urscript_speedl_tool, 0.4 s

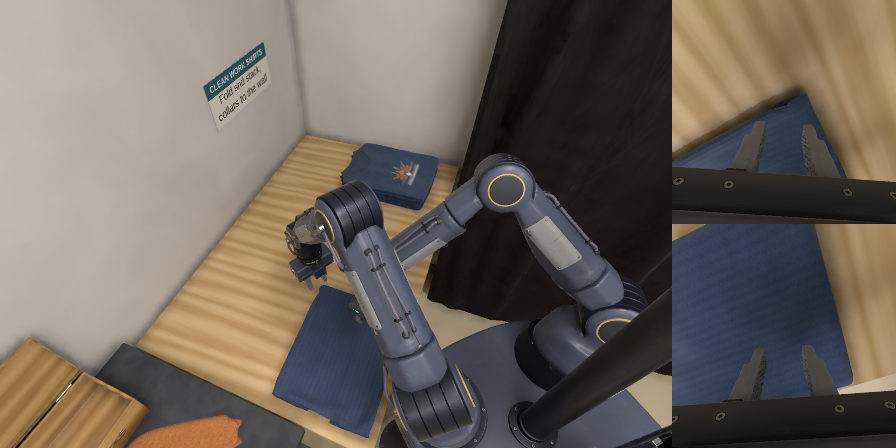R 37 881 476, -9 99 8, 61 -1 80, 37. L -96 879 578, 6 100 1, 82 -5 57, 37. Base. Camera 980, -3 74 67, 100 5 0

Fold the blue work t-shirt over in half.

speedl(in_tool([0.000, 0.014, 0.004, -0.01, -0.13, -0.06]), a=5) # right
rq_move(169) # right
speedl(in_tool([-0.002, 0.006, 0.002, -0.09, -0.05, 0.57]), a=5) # left
rq_move(169) # left
set_base([0.000, 0.000, 0.000])
